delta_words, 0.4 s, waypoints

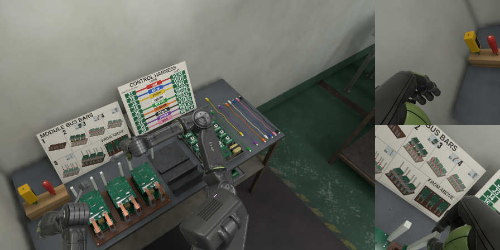R -222 1099 687, 0 100 -1, -57 0 82, 0, tips 15 37 124, 16 58 125, 7 45 63, -10 43 56, -22 41 51. L -376 958 313, 0 100 0, 99 0 -13, 65, tips 15 -6 124, 21 -87 125, 4 -87 125, -13 -87 122, -28 -90 109. Base. Camera 1339, 4 78 63, 100 -5 0

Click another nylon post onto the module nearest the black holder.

R left 3 down 3 near 2 tipaway 0t501512496i502489496r500499500l500500500 L right 0 open 1t500500500m500500500r500500500l501500500 B500500500
